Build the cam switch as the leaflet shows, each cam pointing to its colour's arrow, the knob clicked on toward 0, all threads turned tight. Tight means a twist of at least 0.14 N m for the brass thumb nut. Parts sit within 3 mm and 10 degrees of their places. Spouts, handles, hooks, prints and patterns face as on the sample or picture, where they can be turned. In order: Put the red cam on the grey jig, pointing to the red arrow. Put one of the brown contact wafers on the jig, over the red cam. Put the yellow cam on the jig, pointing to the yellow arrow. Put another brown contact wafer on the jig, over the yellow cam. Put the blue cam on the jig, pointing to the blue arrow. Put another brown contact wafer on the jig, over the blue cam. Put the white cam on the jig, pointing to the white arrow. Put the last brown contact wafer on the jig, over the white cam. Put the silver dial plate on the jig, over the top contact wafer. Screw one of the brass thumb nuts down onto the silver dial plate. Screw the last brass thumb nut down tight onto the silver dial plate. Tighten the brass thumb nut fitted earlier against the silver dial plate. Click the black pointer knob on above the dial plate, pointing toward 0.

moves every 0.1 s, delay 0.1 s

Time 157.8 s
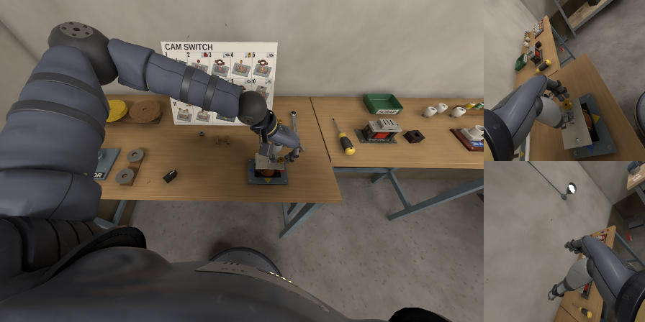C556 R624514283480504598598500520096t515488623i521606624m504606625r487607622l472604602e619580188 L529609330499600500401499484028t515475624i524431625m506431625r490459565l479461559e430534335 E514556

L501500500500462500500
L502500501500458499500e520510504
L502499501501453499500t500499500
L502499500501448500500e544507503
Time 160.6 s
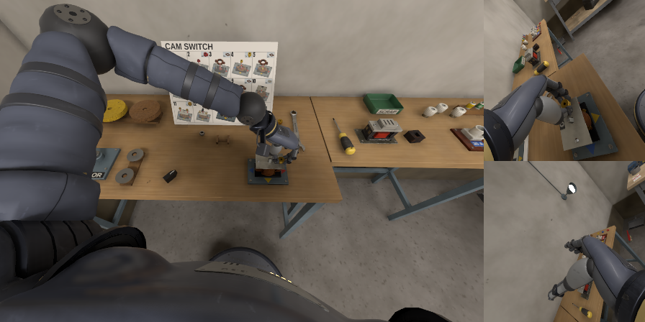C556 R624514283480504598598500520096t515488623i521606624m504606625r487607622l472604602e619580188 L529611331500600500400500493011t518465623i524440624m506438624r490457556l478458551e433529334 E514556

L500499499501514501500
L501500500501520501500
L501500501500525500500
L500499500499525499500t496466481
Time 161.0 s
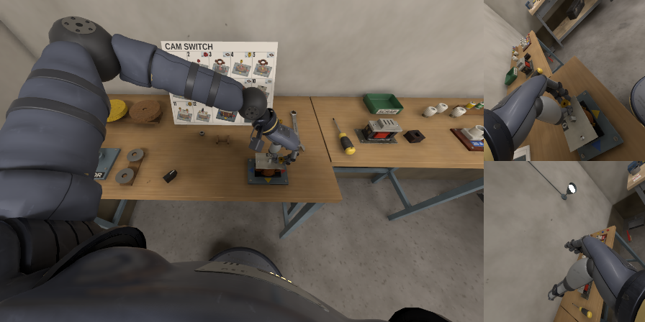C556 R624514283480504598598500520096t515488623i521606624m504606625r487607622l472604602e619580188 L529611331499600500401499515010t518464623i524440624m504439624r490457556l478458551e432533335 E514556

L500499500500522500500
L501499500500515500500e506511502
hold
Lt495466482
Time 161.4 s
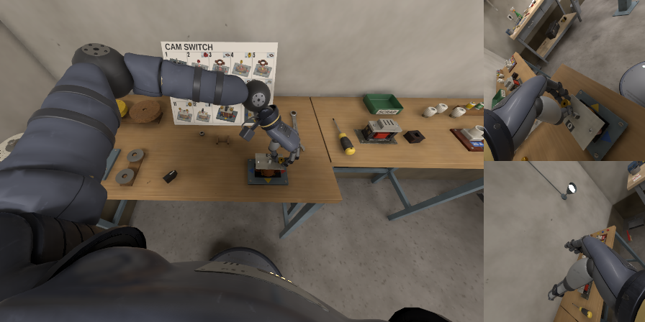C556 R624515283480504598598500520096t515488623i521606624m504606625r487607622l472604602e619581187 L529611331500600499409500541010t518464623i524440624m504439624r490457556l478458551e432543336 E514556

hold
Lt494467482
L501499499501506500500
L501499500500514500500t493468483i497515494m502517492
L501499500500521500500
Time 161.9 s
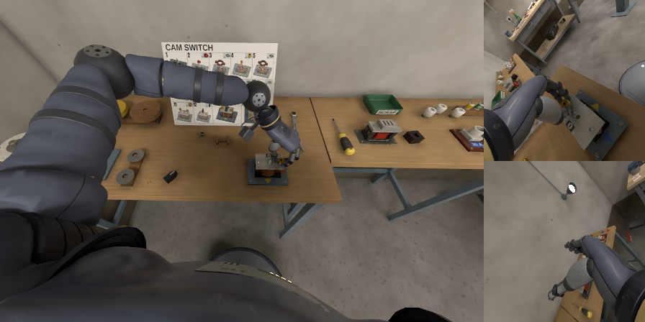C556 R624515283480504598598500520096t515488623i521606624m504606625r487607622l472604602e618581187 L529611331500600500410500543010t518464623i524440624m504439624r490457556l478458551e433544336 E514556

L501499500500526500500
L500499501500525500500t493468483i497513494m498516492
L501500501500522500500e517505501
L501500501501514500500t492469484i497511495
